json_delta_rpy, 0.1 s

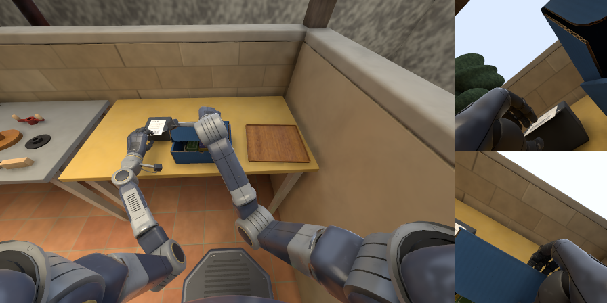R 577 73 176, 37 17 -92, 93 -2 37, 57, tips 15 8 124, 21 79 125, 4 81 125, -13 78 122, -27 80 109. L 620 331 80, 82 1 -58, -58 0 -82, 24, tips 15 -27 125, 21 -66 126, 4 -66 125, -12 -67 121, -28 -69 109. Base. Head -2 50. Camera 109 -2 582, 64 -3 -77, -4 -100 0

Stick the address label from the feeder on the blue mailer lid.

{"right": {"position": {"x": -1.7, "y": -0.2, "z": -1.9}, "rotation": {"roll": 0.0, "pitch": -1.0, "yaw": 0.1}, "grip": 0.40, "thumb": {"thumb_x": 0.2, "thumb_y": 2.5, "thumb_z": 0.0}, "index": {"index_x": 0.0, "index_y": -3.1, "index_z": 0.0}, "middle": {"middle_x": -0.5, "middle_y": -2.4, "middle_z": 0.0}, "ring": {"ring_x": 0.0, "ring_y": -3.3, "ring_z": 0.0}, "little": {"little_x": -0.2, "little_y": -2.3, "little_z": 0.0}}, "left": {"position": {"x": 3.0, "y": -0.3, "z": -0.2}}}
